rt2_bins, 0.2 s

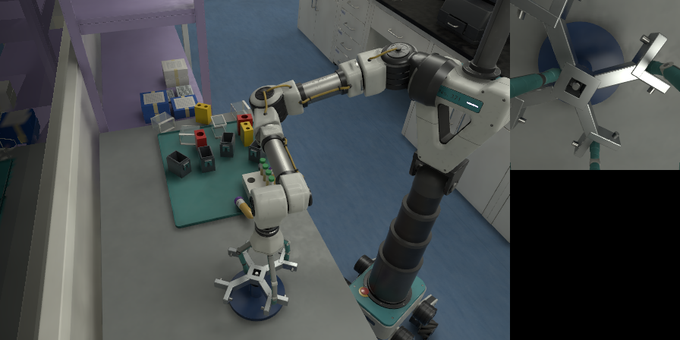R 582 -139 109, -1 2 -100, -52 85 2, 127, tips 0 -55 199, 65 39 200, -68 39 200. Base. Camera 1022 299 1054, -50 -56 -66, -75 66 1

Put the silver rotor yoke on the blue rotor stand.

0 128 128 124 128 128 128 92 128 128 128 128 128 128 128 128 128 128 128 128
